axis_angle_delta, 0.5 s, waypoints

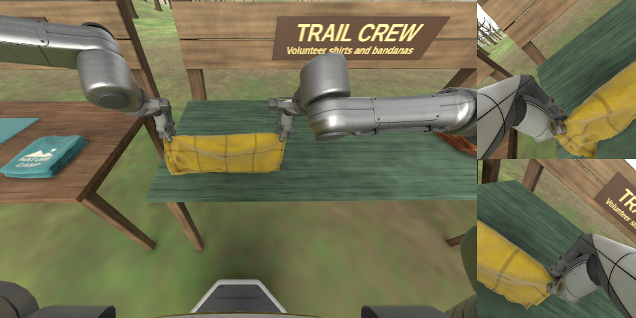R 549 -139 1000, 0 0 -100, 100 0 0, 0, tips 17 40 135, 25 54 136, 9 56 136, -11 51 132. L 546 221 1000, 0 0 -100, -100 -1 0, 0, tips 17 -40 135, 26 -54 136, 10 -56 136, -11 -51 132. Base. Head 0 46. Camera 135 0 1321, 69 0 -72, 0 -100 0

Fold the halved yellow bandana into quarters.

right position: 1.1 0.0 -3.1; thumb: 0.5 4.0 -2.1; index: -0.6 -2.3 -1.2; middle: -0.4 -1.3 -0.7; ring: 0.0 0.0 0.0
left position: 1.1 0.0 -3.1; rotation: 0.08 -0.44 -0.90 0.1; thumb: 0.6 -4.2 -2.2; index: -0.8 2.4 -1.2; middle: -0.4 1.3 -0.7; ring: 0.0 -0.1 0.0
base: 0.0 0.0 0.0
